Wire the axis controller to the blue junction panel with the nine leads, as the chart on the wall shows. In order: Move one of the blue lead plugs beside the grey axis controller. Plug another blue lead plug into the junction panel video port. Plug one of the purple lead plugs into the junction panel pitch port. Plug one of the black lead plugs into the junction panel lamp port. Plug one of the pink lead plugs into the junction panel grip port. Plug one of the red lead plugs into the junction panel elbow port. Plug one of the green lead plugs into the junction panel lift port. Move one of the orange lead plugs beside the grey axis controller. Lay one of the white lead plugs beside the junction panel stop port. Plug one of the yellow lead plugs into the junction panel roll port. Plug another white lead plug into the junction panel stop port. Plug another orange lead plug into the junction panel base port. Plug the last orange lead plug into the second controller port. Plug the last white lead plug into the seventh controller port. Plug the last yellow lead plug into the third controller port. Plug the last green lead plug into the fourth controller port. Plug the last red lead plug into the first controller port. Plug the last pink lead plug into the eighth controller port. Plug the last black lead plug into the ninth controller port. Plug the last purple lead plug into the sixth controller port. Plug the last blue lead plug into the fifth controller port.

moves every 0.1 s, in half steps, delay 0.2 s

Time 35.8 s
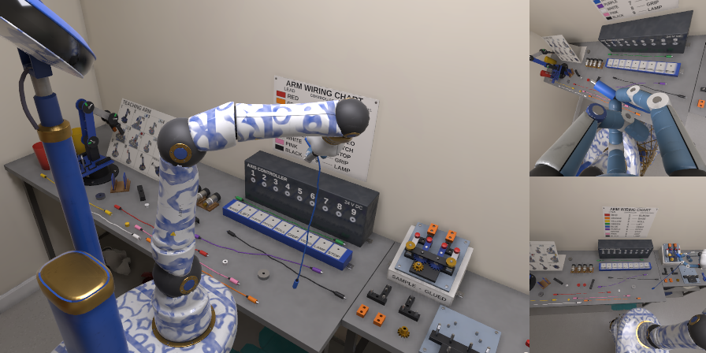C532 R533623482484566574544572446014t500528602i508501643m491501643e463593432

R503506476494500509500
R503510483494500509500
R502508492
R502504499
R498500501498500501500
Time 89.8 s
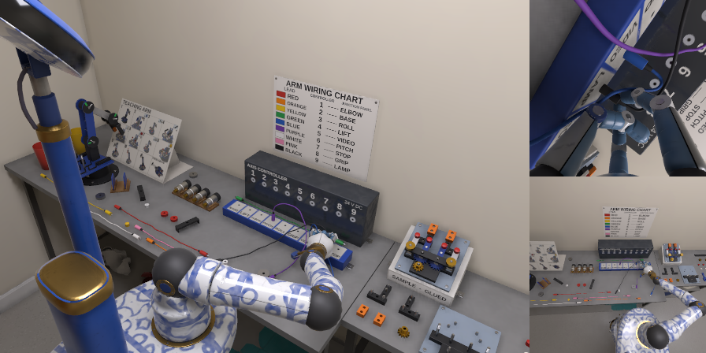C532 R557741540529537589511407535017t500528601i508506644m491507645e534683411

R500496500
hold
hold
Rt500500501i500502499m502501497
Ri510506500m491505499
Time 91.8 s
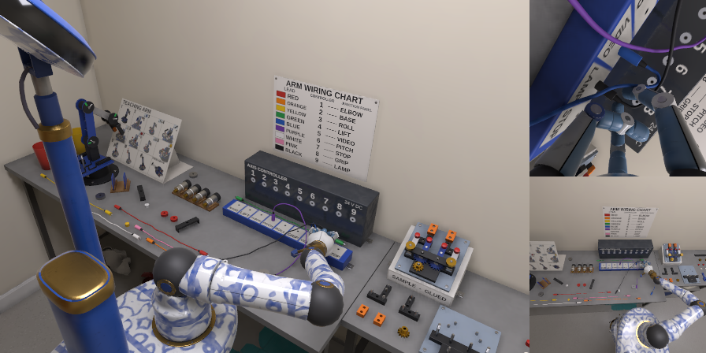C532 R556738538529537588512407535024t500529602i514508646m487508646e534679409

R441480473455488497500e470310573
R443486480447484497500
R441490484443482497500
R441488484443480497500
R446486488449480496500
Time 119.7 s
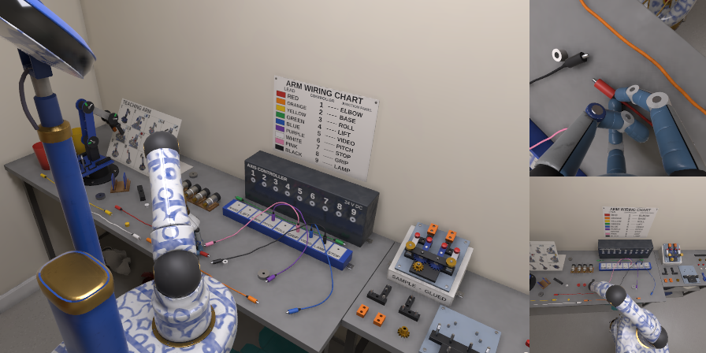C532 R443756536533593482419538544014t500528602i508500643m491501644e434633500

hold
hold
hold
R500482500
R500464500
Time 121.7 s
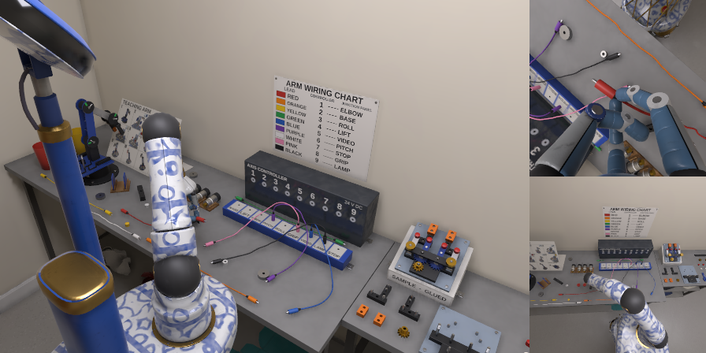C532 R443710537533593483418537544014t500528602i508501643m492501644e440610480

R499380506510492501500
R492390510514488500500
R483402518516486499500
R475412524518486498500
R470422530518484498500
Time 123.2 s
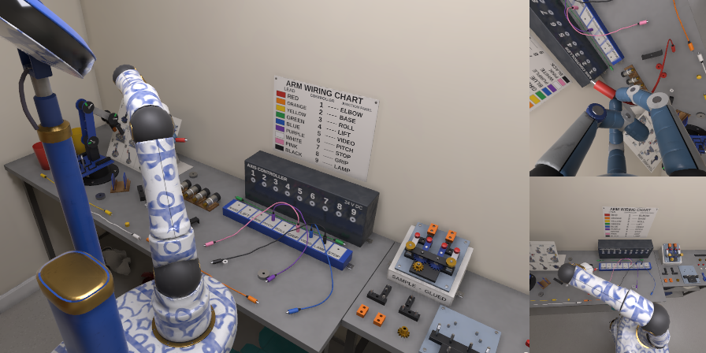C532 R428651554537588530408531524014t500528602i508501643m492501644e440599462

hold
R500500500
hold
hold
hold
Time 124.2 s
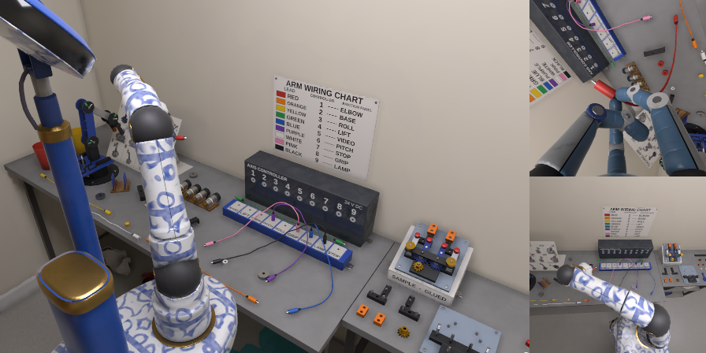C532 R428651554537587531408531524014t500528602i508501643m492501644e440599461

R501484502502494496500
R501464502506490494500
R501436502506488491500
R499416503505488489500
R498420504502490489500
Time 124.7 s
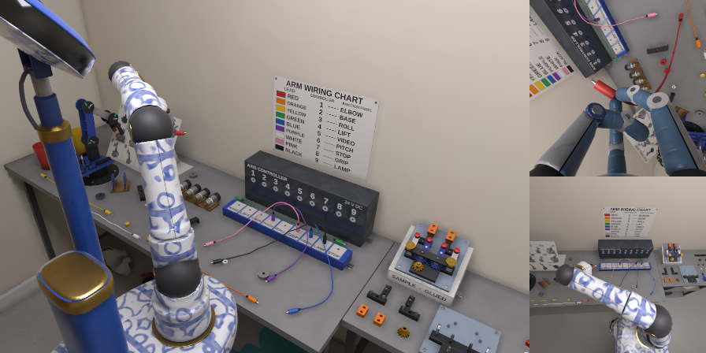C532 R428642554539585536408534519014t500528602i508501643m492502644e440599460

R498438501502490489500
R497464499501490487500
R495486496499492488500
R495496496497492488500
R498498497497492488500
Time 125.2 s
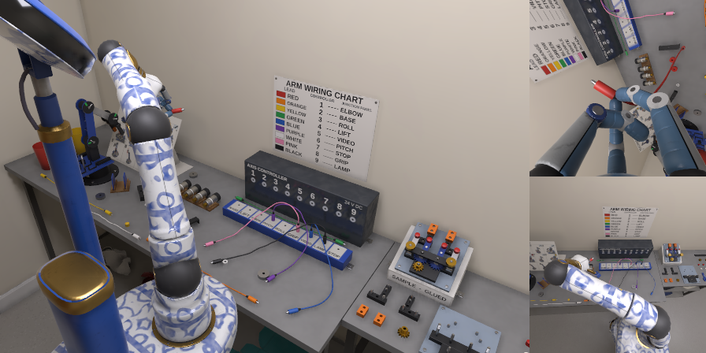C532 R427628555543580541410543511014t500528602i508501643m492502644e439599461

R498498497497492488500
R495498496494492487500e486502500
R493500497491494487500
R493498497491494487500
R496498498491494487500
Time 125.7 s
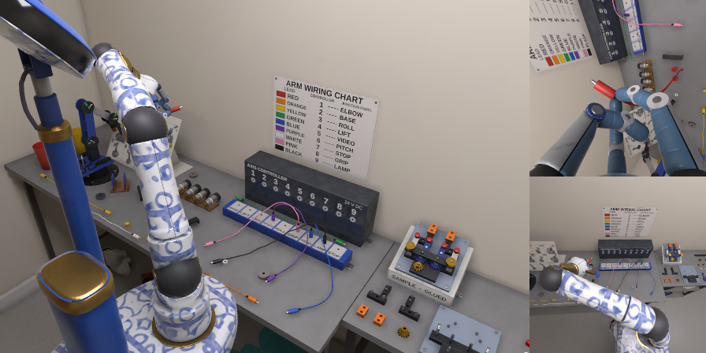C532 R426628554550577540416554501014t500528602i508501643m492502644e435600461

R496500498488494486500
R494506499487494487500
R496510501487496487500
hold
R500502500498500497500
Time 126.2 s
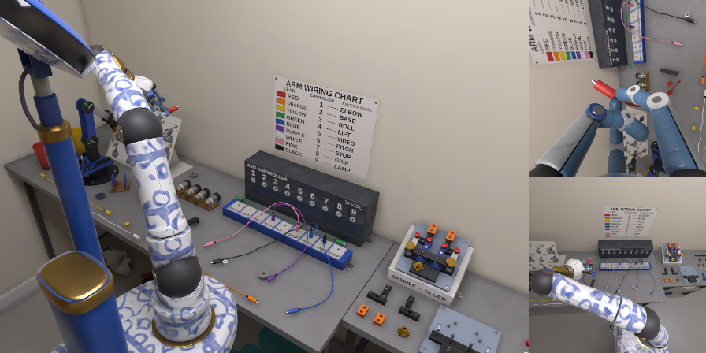C532 R425629553557574535424564490014t500528602i508501643m492502644e432602465

hold
hold
hold
hold
hold
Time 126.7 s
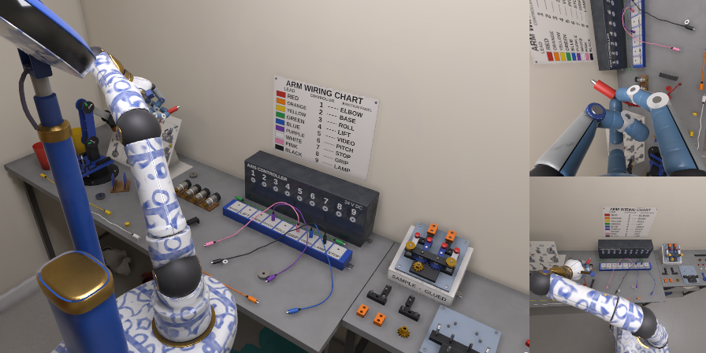C532 R425629553559574534425565489014t500528602i508501643m492502644e431603466

hold
hold
hold
R500522500495498496500
R498546501489496491500
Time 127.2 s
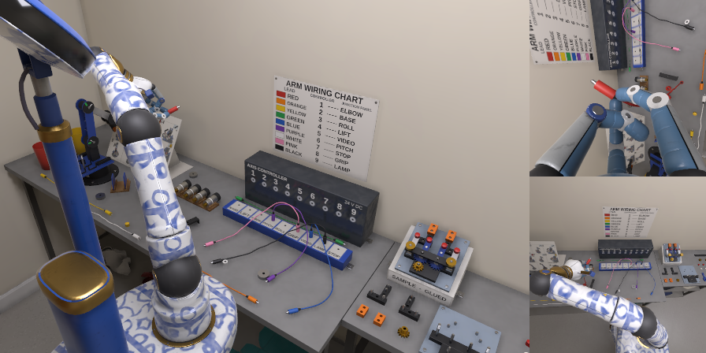C532 R425629553559574534425565489014t500528602i508501643m492502644e431603466

R498556504486496490500
R498558504486498490500
R499554503486498490500
R497546502487498492500
R498532501492500496500
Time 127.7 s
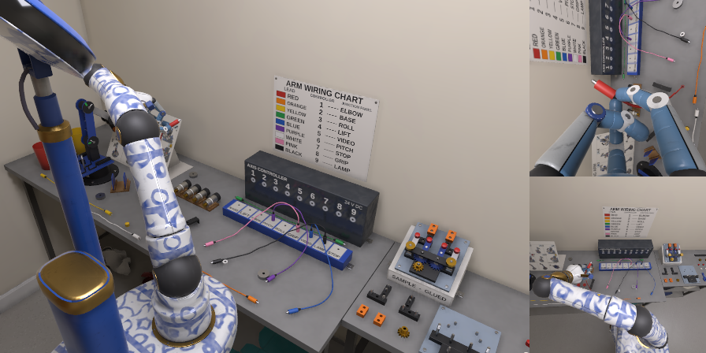C532 R425644554565571527432570479014t500528602i508501643m492502644e429605469

R500516500496500498500
R500506500
hold
hold
hold
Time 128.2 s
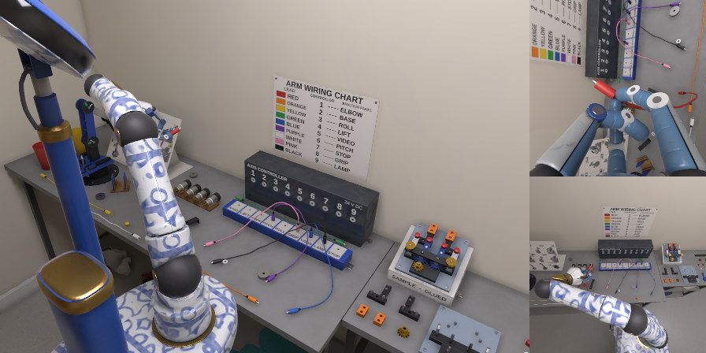C532 R424649554566571524433571476014t500528602i508501643m492502644e428607471

hold
hold
hold
R524520508
R550542517502502503500
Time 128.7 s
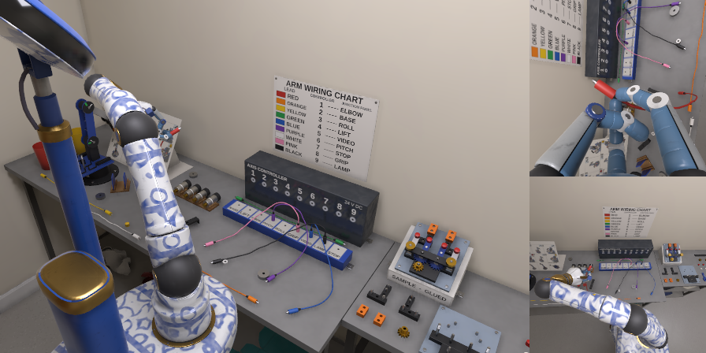C532 R424648554566571524433571476014t500528602i508501643m492502644e428607471

R567556525508514516500
R575562529517526529500
R575562529528538539500
R570558525535546544500
R569556524537550548500
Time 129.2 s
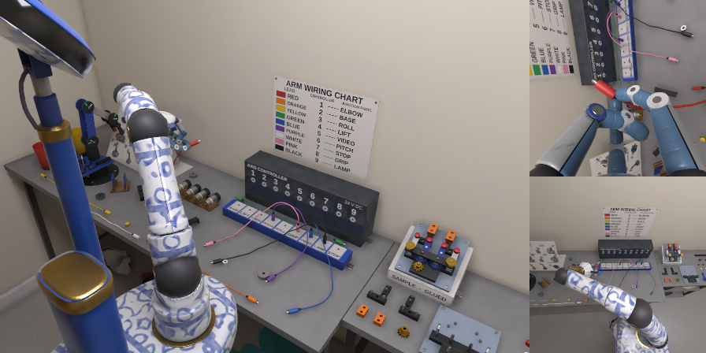C532 R442664561556579522419558499014t500528602i508501643m492502644e437605472

R570556525538552546500
R572556524540552541500
R569558524541552540500
R568558522545552538500
R568558522546552536500
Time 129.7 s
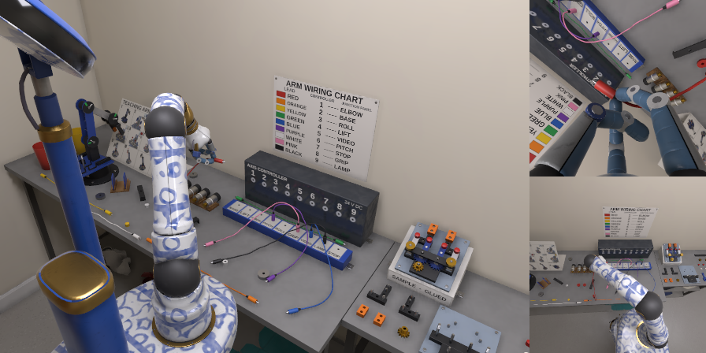C532 R460681568535589531418513555014t500528602i508501643m492502644e447603471

R565556521549548537500
R562556521551546536500
R558552519547542534500
R550546517543536529500
R544542516541530525500
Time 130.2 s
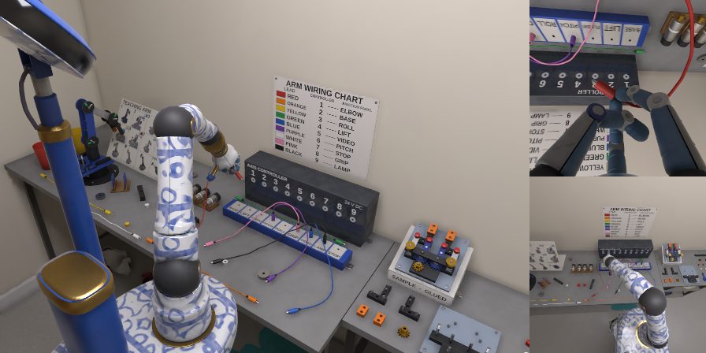C532 R476695575526581553451464580014t500528602i508501643m492502644e451603472

R538536513540526524500
R537534511539524522500
R535534513538520520500e494530541
R533534514539518519500e507534543
R535536513539518519500e514542549
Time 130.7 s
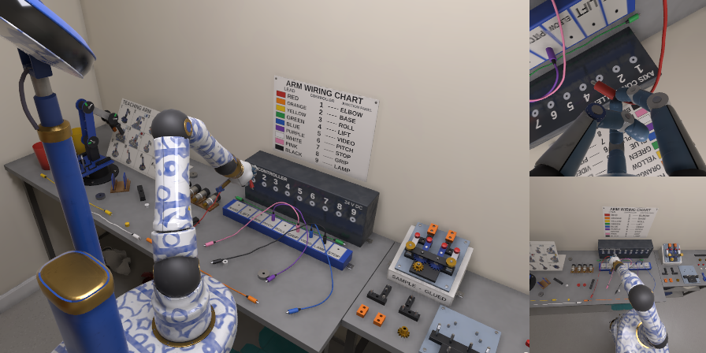C532 R488706579525564573486428568014t500528602i508501643m492502644e447609480

R542546515541516521500e524558561
R546562518539512519500
R537576516526508514500
R521582510513504505500
R506574501
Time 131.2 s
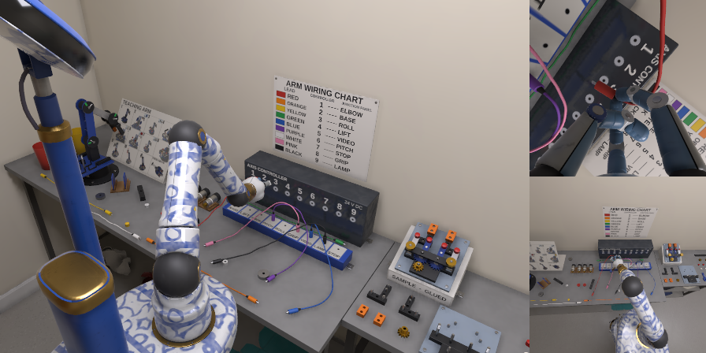C532 R501721585528539588511408538014t500528602i508501643m492502644e454627498

R497562492
R487538480500498500500
R477514472
R481502479
R496500493
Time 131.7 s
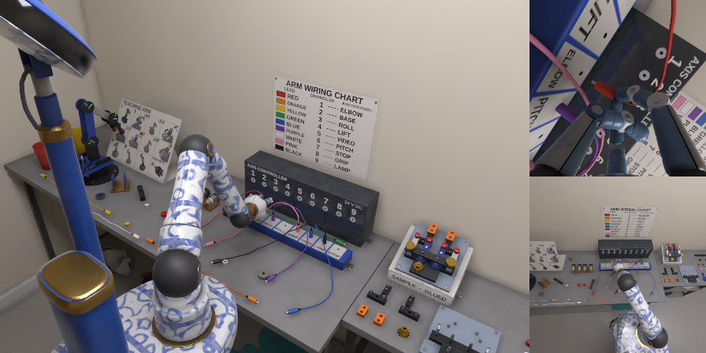C532 R499734581528537588511407536014t500528602i508501643m492502644e455637505

hold
hold
hold
R502508499508500509500
R503516498514500514500
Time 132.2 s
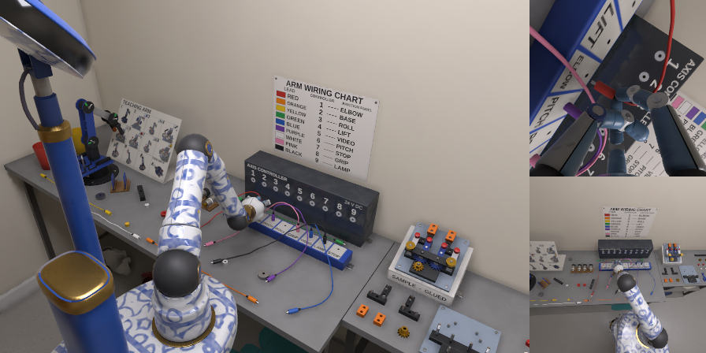C532 R498734580528537588511407536014t500528602i508501643m492502644e455637504

R502518499511500509500
R499514498e499520510
R498514497
R499514498m511497494
Ri489497493
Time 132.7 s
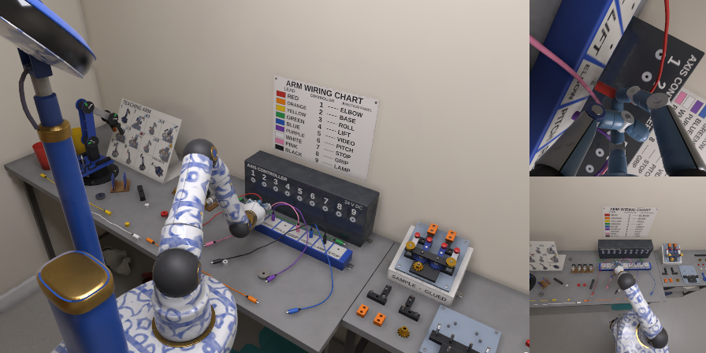C532 R499738580526532591517406529013t500528602i507502643m493503643e458642507

Rm510494493
R499506498m510493493
R499506498498500501500t500500499i488495493
Rt500500498
Rt500500499i504503499m495503499
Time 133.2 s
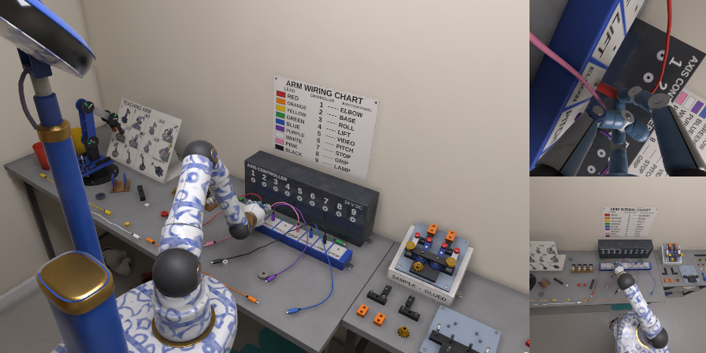C532 R499739580526532591518406528014t500528602i508503644m494505644e458643507

Ri509505499m491505499
Rt500500501i509505499m491505499
Rt500500501i508504501m492504501
Rt500500501i501501503m498500503
Ri498499503m501498503
Ri497499503m503497503
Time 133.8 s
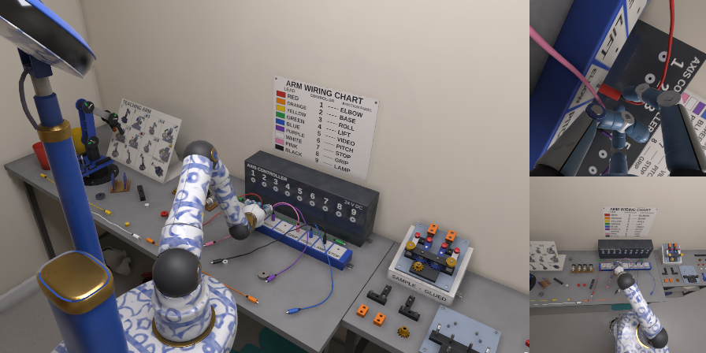C532 R498740580526533591518406529028t500528602i517509643m484510643e458643507

hold
hold
hold
R501500504i499500500
R498500508
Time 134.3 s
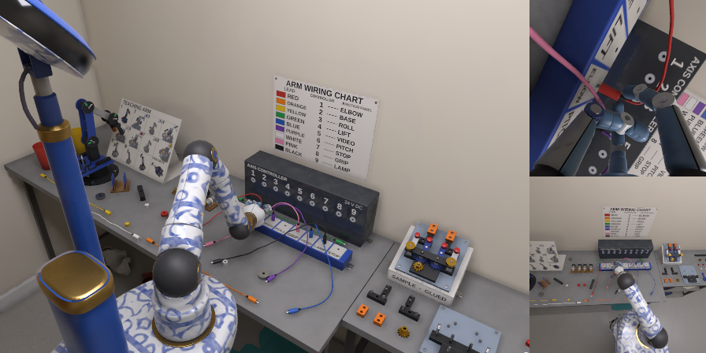C532 R498740580526533591518406529024t500528602i514508647m487508647e458643507

hold
hold
hold
Ri484491492m515491492
hold
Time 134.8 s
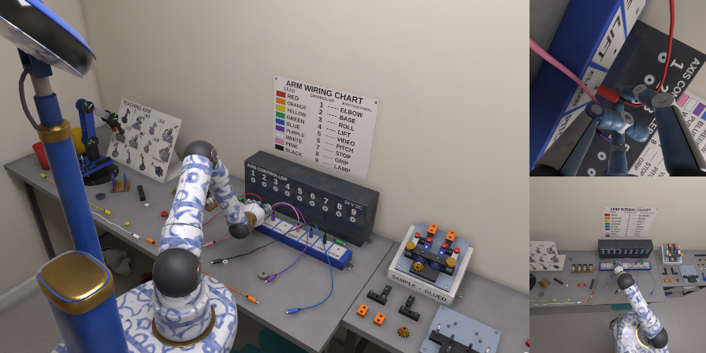C532 R498740581526533591518406529024t500528602i513508647m487508647e457643508

R500500500i484491490m517490488
Ri481491487m518490487
Rm518491488
Ri481494488
Rt500500499i482495489m518493489
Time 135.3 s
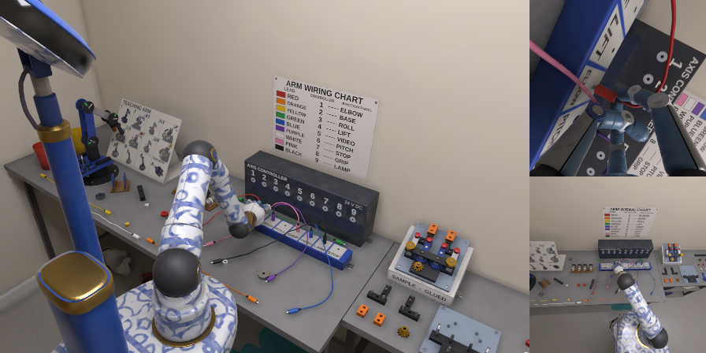C532 R498739581526532591518406528015t500528602i509501644m491503644e457643507

hold
Ri482496489
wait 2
R502510499
R502514499
R502518499
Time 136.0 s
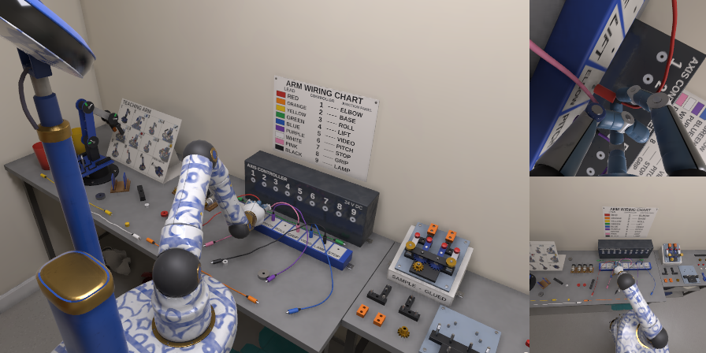C532 R498739581526532591518406528015t500528601i508501643m491503644e457643507

R501522497
R499522498
R499522498
R499518498
R499514498
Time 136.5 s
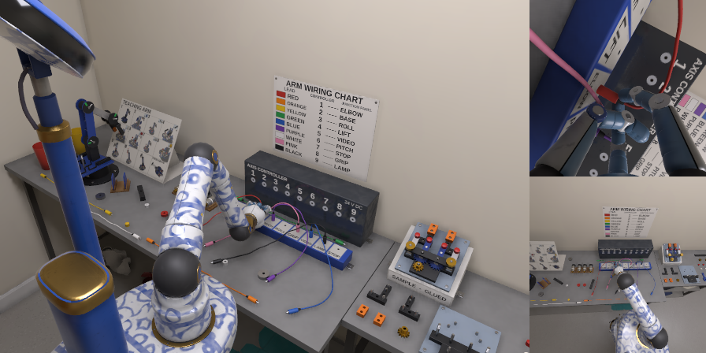C532 R499741581526532591518406528017t500528601i508505644m491507645e458646509

R500506500
R500498500t500500501
R500494500
R498494501i482494489m519492488
R499496498i482497490m519495489
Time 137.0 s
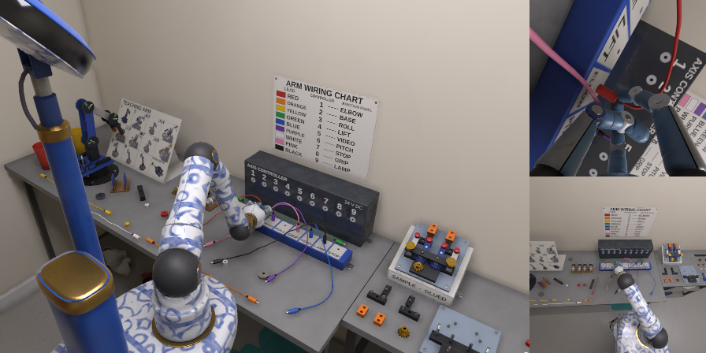C532 R499740581526532591518406528015t500528602i508502643m490503644e458644508

R499498498
Rt500500499m520496489
hold
Ri502503500m502501497
Ri510506500m491505499
Ri509505499
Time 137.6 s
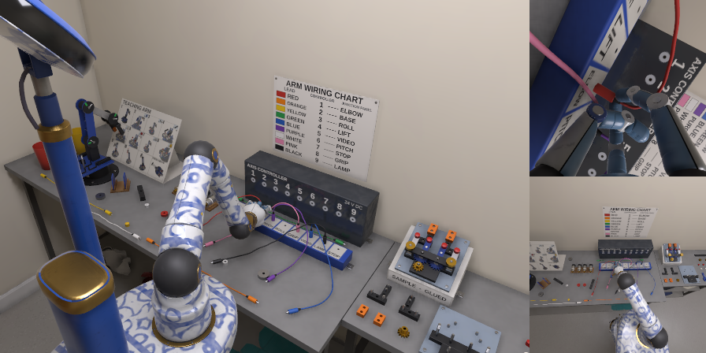C532 R499740581526533591518406529015t500528601i508501643m490502644e458644508

Rt500500501i510506500m491505498
Ri503503502m497503501
Ri498501503m502501503
Ri495499503m506499503
Ri496499502m505499502
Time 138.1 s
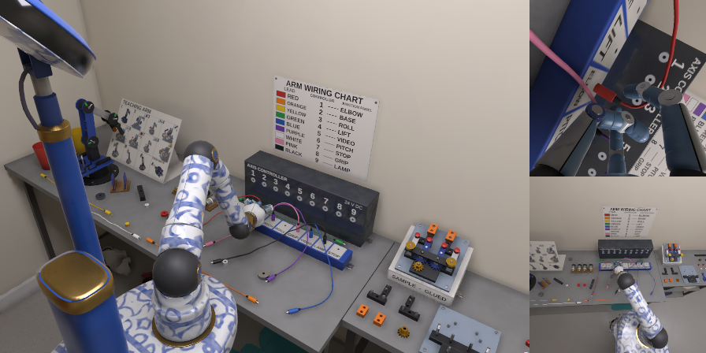C532 R499740581526533591518406529030t500528602i518508643m481508642e458644508

hold
Rm501500501
hold
hold
R495482475
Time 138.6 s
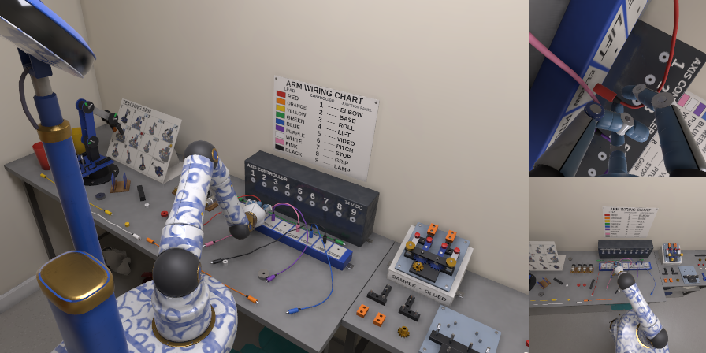C532 R499740581526533591518406529024t500528602i514507646m486507647e458644508

R493462447499498498500
R513450441493488490500
R536446447488478482500
R555450456481470472500e524450467
R564456462474462462500e525460469
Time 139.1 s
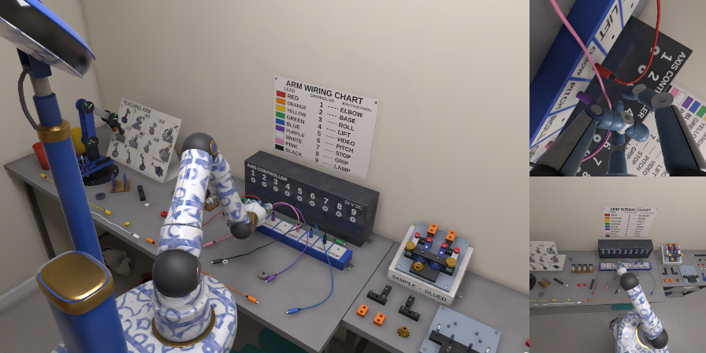C532 R501730569520535591508407535024t500528602i514507646m486507647e460632502

R571462466470458455500e526466470
R579466466469456451500e525474476
R584474467467456447500e523486484
R586484471463456445500e518498495
R583494476460456445500e513510505
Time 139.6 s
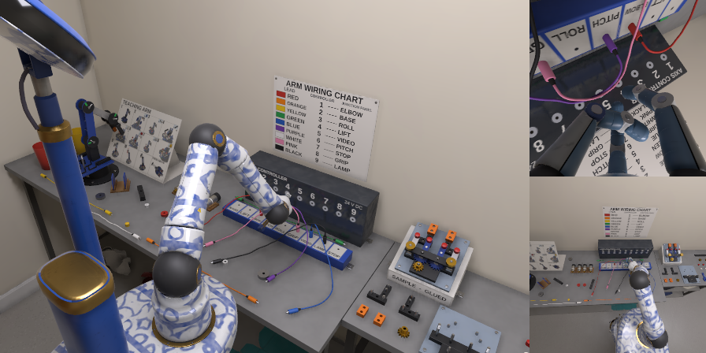C532 R521721560505555584453428550024t500528602i514507646m486507647e466624495

R579504481459456446500e508522516
R575514486455458448500e504534524
R570520489454458449500e500544529
R563524494452458453500e496552534
R557528495450460454500e493560536
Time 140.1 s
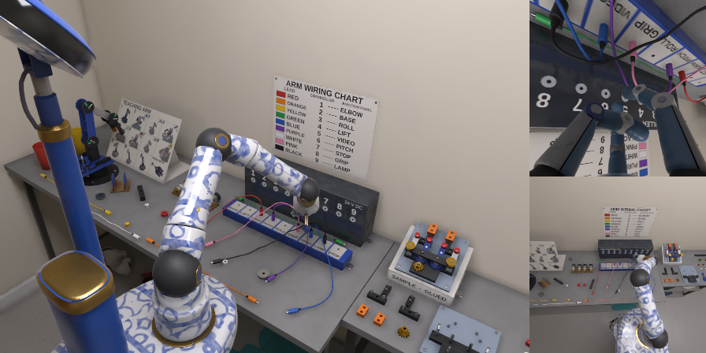C532 R543723554509581558409484537024t500528602i514507646m486507647e469632499

R555532499447460456500e490572538
R552534501443460459500
R551546507444462463500
R548558514450468469500
R538562518469480480500
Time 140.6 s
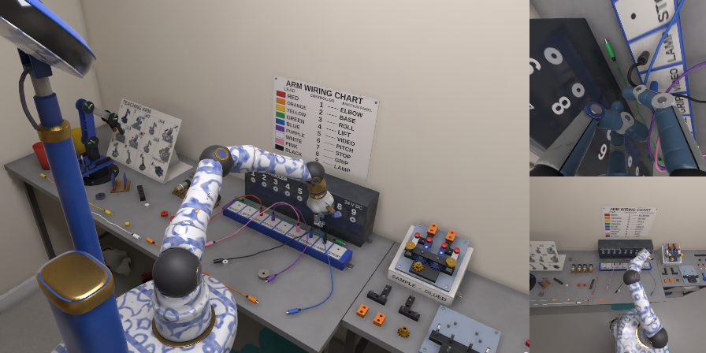C532 R557732552527594523404528499024t500528602i513508646m486507647e469647507

R524556518488492489500
R511534512
hold
R501504502503500501500
hold
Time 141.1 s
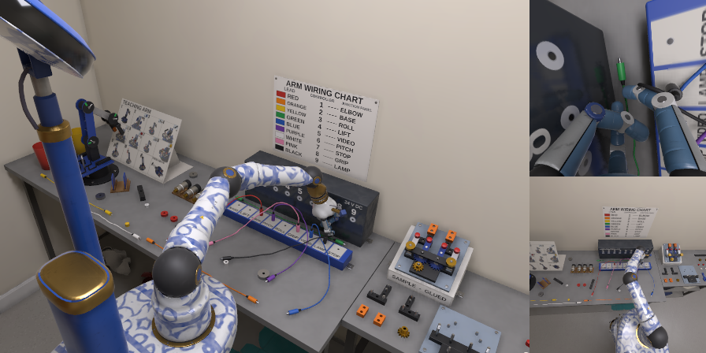C532 R565744555537593507410538480024t500528602i514507647m486507647e474667511

hold
R500480500
R499456498
R501444497
R501440497
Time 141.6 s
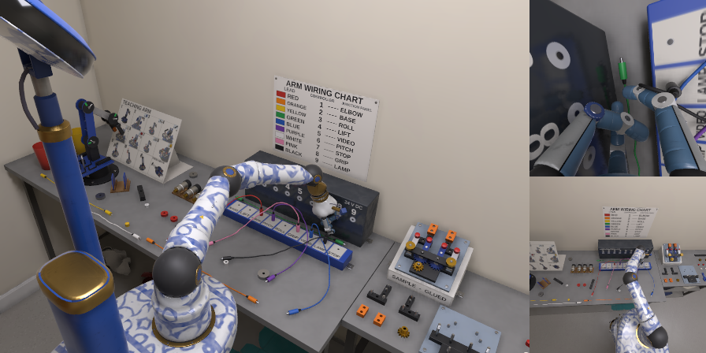C532 R565741556537593507410538480024t500528602i514508647m486507647e474666511

R509448492
R518460483
R527474479
R530486477
R522494485
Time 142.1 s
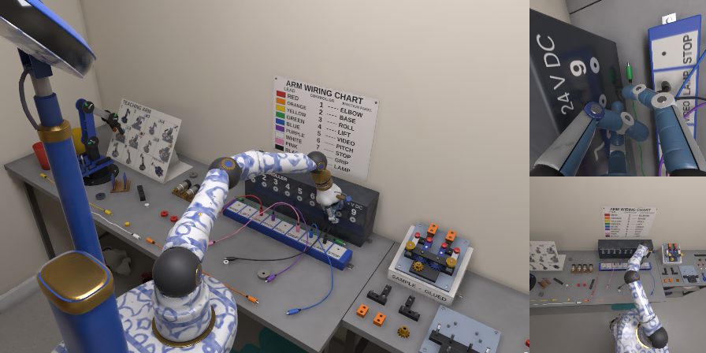C532 R569727552537593508410538480024t500528602i514507647m486507647e475657509

R507498496
hold
hold
R503526501500498500500
R507554503500496500500
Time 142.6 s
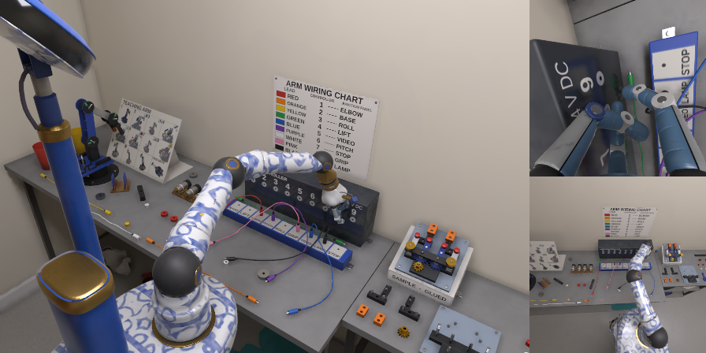C532 R571726550537593508410538480024t500528602i514507647m486507647e477657508

R508566504500496500500
R507566503500494500500
R505564504500494500500
R500562507500494500500
R487544513
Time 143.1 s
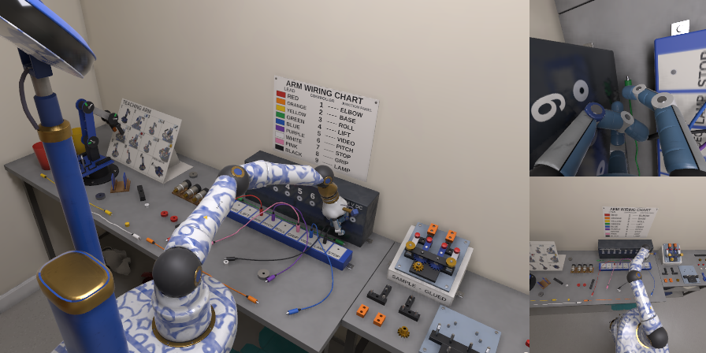C532 R573742551536593509410537476024t500528602i514507647m486507647e480664509

R476524521
R470514523
R473512521
R481516515
R493522504
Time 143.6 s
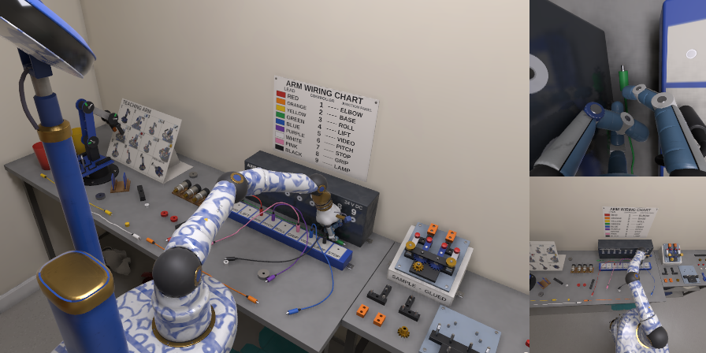C532 R567751557536593510411537474024t500528602i514507647m486507647e478671510

R510516493
R524508482i500501500
R531504474i501503501
R533502473i504506502
R533502473i508508503
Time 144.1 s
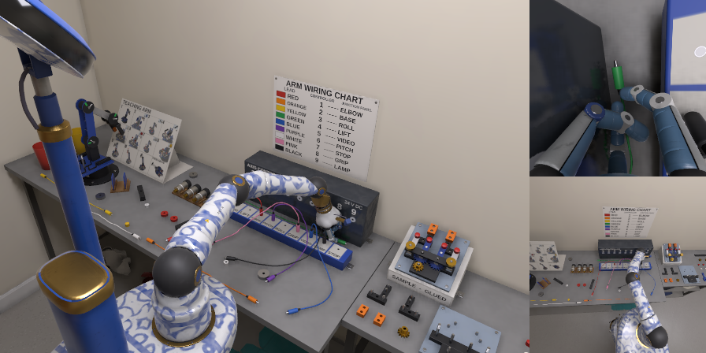C532 R570754555536593510411537474021t500528602i510505645m486507647e481673510

R533504473i511509504
R533504470i514508504
R533504470i516507503
R535504469i516506502
R535506469502502499500i514506502
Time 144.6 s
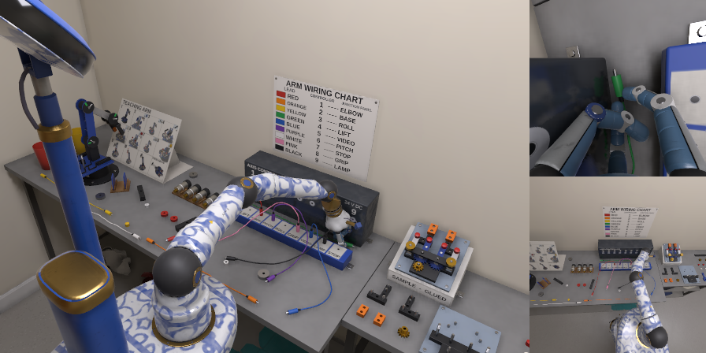C532 R578753549536593509411537474024t500528602i514508647m486507647e487673507

R535506469502514499500i510506502
R535506469503526498500i506507502
R533508466503534498500i503508502
R532508462502540499500i502509502
R533510456501544497500i505509503
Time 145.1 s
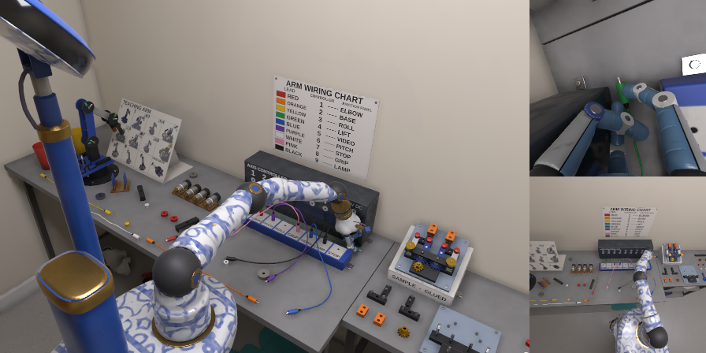C532 R586753544537593504408538486024t500528602i514507646m486507647e492676504

R531512453501546497500i513508505m501501500
R528514448501548497500i522504506m504501499
R527516443499546496500i526498506m507498497
R519504453500534493500i514497502m504498498
R511498463499522496500t500500499i502498500m500499500
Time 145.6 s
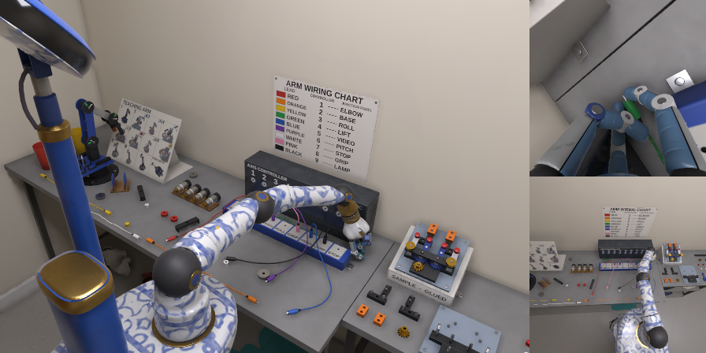C532 R594754531539591487413542528027t500528602i520509649m488508646e499682500

R502496482501512497500i493499498m497500501
R493490497t500500499
R485476510
R486466514
R492474510t500500501
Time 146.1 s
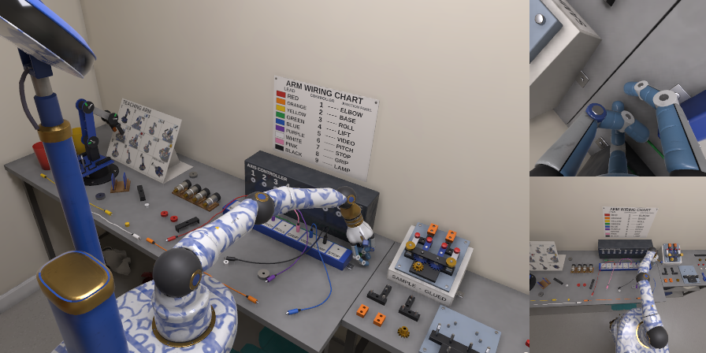C532 R593752527540590483418544537026t500528601i518507647m487508646e497681501

hold
Rt500500501
hold
R499498503498496501500
R494492516500478507500
R487488531503460512500
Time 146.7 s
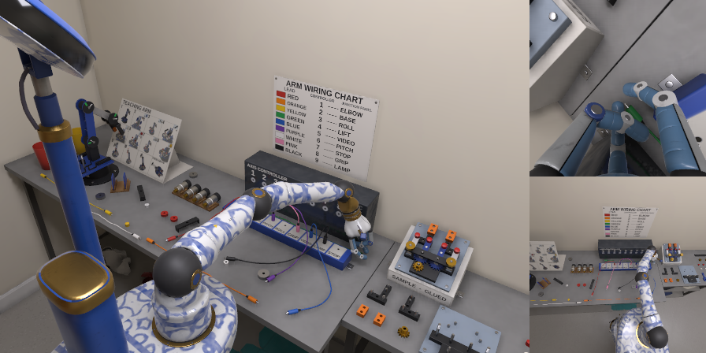C532 R592748529540590482418544536026t500528602i518506647m487508646e496679502

R484492537504454514500
R487498535503456512500
R495500521502474506500
R498498508501492502500
R498500501
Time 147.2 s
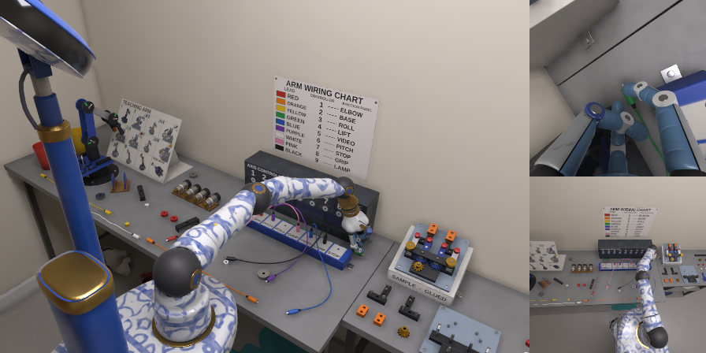C532 R589747537535594498406535506026t500528602i518506647m487508646e496674502

hold
R500500500
Ri508506499m490505500
Ri506507499
hold
